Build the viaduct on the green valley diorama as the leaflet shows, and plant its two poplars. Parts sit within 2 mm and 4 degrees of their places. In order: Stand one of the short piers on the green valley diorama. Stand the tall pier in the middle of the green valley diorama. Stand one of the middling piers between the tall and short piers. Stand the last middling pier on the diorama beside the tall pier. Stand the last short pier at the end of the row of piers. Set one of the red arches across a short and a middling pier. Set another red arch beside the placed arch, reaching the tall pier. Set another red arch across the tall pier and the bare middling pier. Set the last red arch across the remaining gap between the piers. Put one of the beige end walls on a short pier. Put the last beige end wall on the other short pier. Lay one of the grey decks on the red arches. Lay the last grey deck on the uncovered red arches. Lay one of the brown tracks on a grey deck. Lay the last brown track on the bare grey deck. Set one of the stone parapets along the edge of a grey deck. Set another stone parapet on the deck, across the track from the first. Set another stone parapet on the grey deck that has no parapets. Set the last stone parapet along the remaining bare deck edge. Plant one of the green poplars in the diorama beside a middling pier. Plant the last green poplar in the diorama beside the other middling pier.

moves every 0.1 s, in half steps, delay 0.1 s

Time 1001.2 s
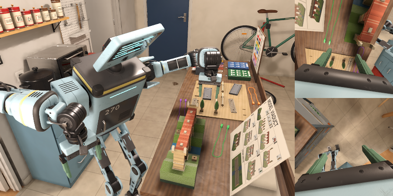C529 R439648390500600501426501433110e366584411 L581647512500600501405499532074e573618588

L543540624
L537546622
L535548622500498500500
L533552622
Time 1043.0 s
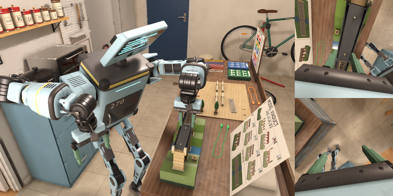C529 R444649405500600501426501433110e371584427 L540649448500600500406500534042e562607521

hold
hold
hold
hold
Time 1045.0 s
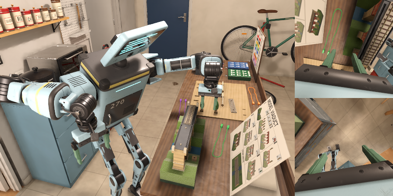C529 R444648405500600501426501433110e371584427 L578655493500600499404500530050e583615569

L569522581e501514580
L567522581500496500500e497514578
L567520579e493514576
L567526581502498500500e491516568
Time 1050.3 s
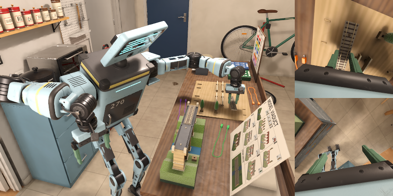C529 R444648405499600501426500433110e371584427 L632685553500600499403500523033e577627607

L457448412500502502500e516482462
L457452410500504502500
L457452410
L455452410500502500500
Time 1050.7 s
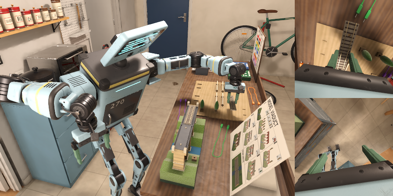C529 R444648405499600501426500433110e371584427 L623674534499600500403499524033e580624598

L455452410
L453454410500502500500
L449458412e509474438
L447460410500502500500
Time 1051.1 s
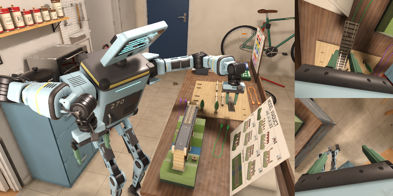C529 R444648405499600501426500433110e371584427 L613664515499600500403499525033e583620585

L443462412500504500500
L439468413
L437470415498502500500
L435474417498502500500e495480430
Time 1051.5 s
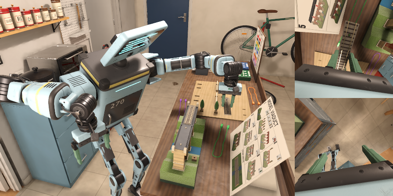C529 R444648405499600501426500433110e371584427 L600657496499600500404499527033e583616570

L431476417e489478430
L427480419500502500500
L427482419
L425496423500504500500
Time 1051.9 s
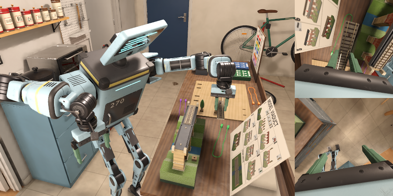C529 R444648405499600501426500433110e371583427 L584653478499600500404499529033e580613554

L421488423e475484424
L419490425500502500500e469484422
L417494427500502500500e465490422
L417496427e461494424
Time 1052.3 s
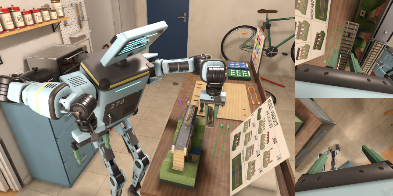C529 R444648405499600501426500433110e371584427 L567651462500600500405499531033e574610537

L417500427498502500500e457492428
L417500429500504500500
L421498435
L427498441
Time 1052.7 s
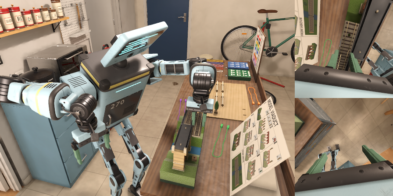C529 R444648405499600501426500433110e371584427 L549650447500600501405499533033e563609521

L448502456
L468500470498502500500
L484500484
L492500494
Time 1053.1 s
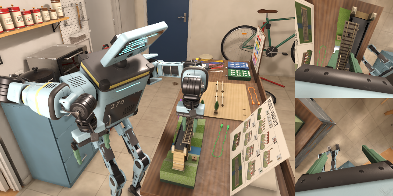C529 R444648405499600501426500433110e371584427 L541650440500600500406500533033e557609514

L496500498
hold
hold
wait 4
L494502498
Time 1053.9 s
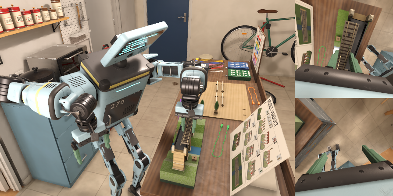C529 R444648405499600501426500433110e371584427 L540650439500600500406500533033e556609514

L486504496502500500500
L476506496e490494494
L474508496
L482508496
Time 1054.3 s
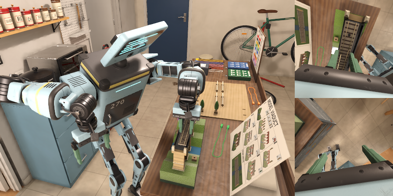C529 R444648405500600501426500433110e371584427 L536651439500600501406500533033e555608512

L492512498
L498510500
L498512500
L500512500
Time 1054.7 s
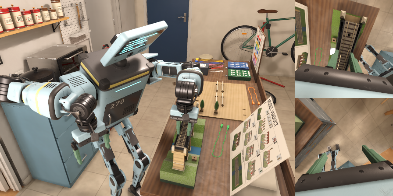C529 R444648405499600501426500433110e371584427 L535654439500600501406499533033e555610512

L500512500
L502510500
L502510500
hold
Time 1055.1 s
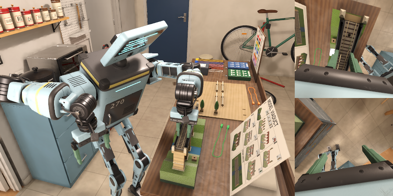C529 R444648405499600501426500433110e371584427 L535656438499600501406499533033e555611512

L500502500
hold
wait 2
L500500500502498500510
L500500500502498500509
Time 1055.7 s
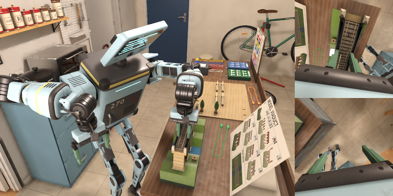C529 R444648405499600501426500433110e371584427 L535657438499600501406499533040e555611512

L500500500500500498500
hold
L500498500500500500500
L500486500
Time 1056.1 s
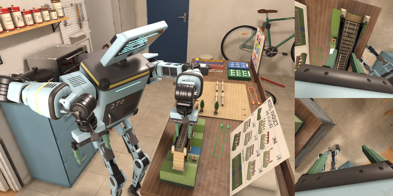C529 R444648405499600501426500433110e371584427 L535656438500600501406500533042e555611512

L504474504500500500480
L522462524
L544458546
L571474571e563488571
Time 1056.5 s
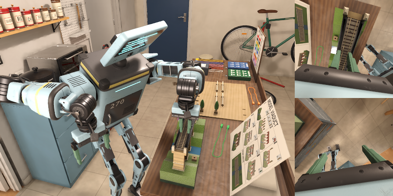C529 R444648405500600501426500433110e371584427 L539649443500600500406500533022e559608516

L589496589e573500589
L595512597e573514601
L593518599e563514601
L587520603
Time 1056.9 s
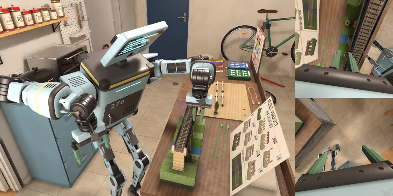C529 R444648405500600501426501433110e371584427 L559650463500600500406500533022e574610537

L583520607
L579522613
L573520613502498500500e527518618
L567520617e517516618
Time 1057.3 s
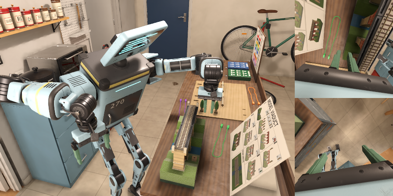C529 R444648405500600501426500433110e371584427 L576655487500600500405500532022e582614562

L565520619e507520616
L563518619e497516620
L559520622
L557524624
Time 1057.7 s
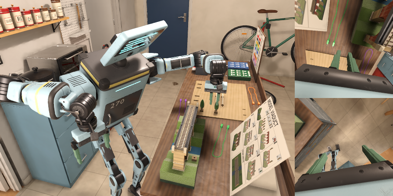C529 R444648405500600501426500433110e371583427 L590659513500600500405500532022e582618588

L555520624
L553518624
L553520626500498500500
L553522626
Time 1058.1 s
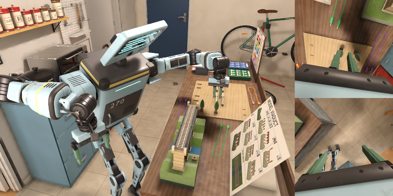C529 R444648405500600501426501433110e371583427 L602663540500600500405500532022e575623611

L553520626
L551520626
L551518624
L553520624e462510548
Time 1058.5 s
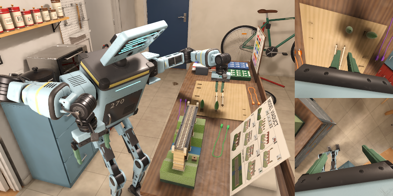C529 R444648405500600501426500433110e371583427 L613668567500600500405500531022e565624626

L553520626e466512540
L553520626e472510532
L553518624e480504524
L553520624502498500500e490502512
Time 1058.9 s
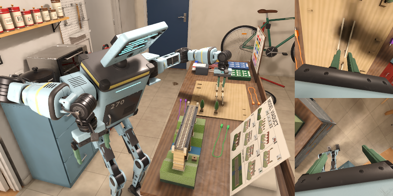C529 R444648405500600501426500433110e371584427 L625672594500600500405500531022e559626633

L553520624e496502504
L553522624
L551522622
L547524610
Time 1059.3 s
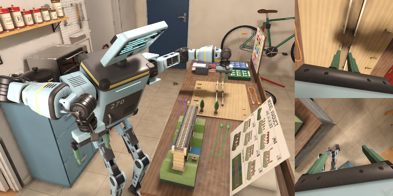C529 R444648405500600501426500433110e371584427 L636677621499600500405499530022e560626632

L541524590
L529524560
L516524532
L508518512
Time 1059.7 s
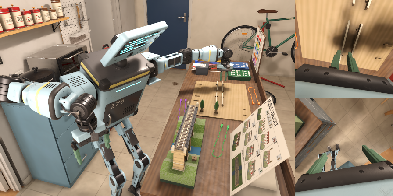C529 R444648405500600501426500433110e371584427 L642682635500600500405500530022e566626626

L504510502
hold
hold
hold
hold
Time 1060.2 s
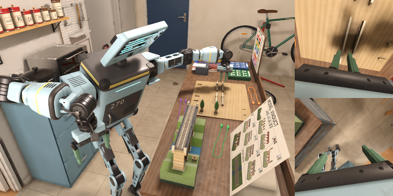C529 R444648405499600501426500433110e371584427 L643683635500600501405500530022e566627625

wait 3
L502510498
L502520496
L502532496
L502538496
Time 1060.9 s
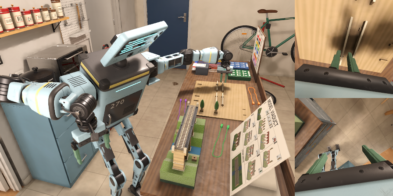C529 R444648405499600501426500433110e371584427 L643687635500600501405500530022e567627625

L502532498
L502518498
L500508498
hold
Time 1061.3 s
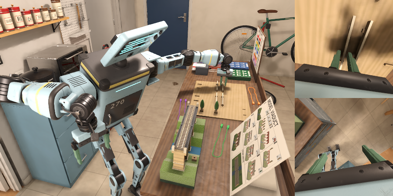C529 R444648405499600501426500433110e371584427 L643692634500600500405500530022e567628624

hold
hold
L500500500498502500478
hold
L500500500500500500500
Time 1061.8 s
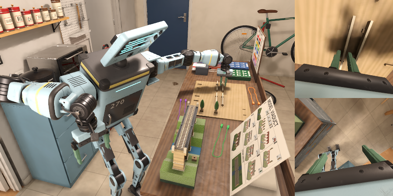C529 R444648405499600501426500433110e371584427 L643692634500600500405500531012e567628624

hold
hold
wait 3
L500486500
L498470496
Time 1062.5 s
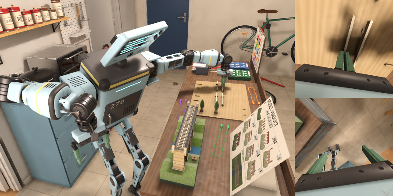C529 R444648405499600501426500433110e371584427 L643692634500600500405500531005e567628624

L492452476
L482440452
L469440430
L463450414
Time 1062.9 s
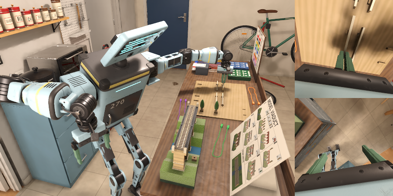C529 R444648405499600501426500433110e371584427 L641681627501600500405501531005e562626630

L459462402e484504520
L459468398e490504512
L459470398e498502504
L457470396e506498496
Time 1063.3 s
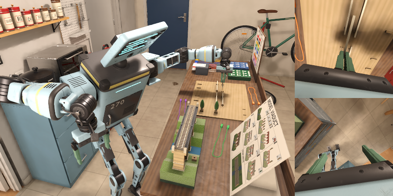C529 R444648405500600501426500433110e371584427 L632672607501600501405501531005e559626633

L457474396e510500490
L457472396498502502500
L455472398
L453472400
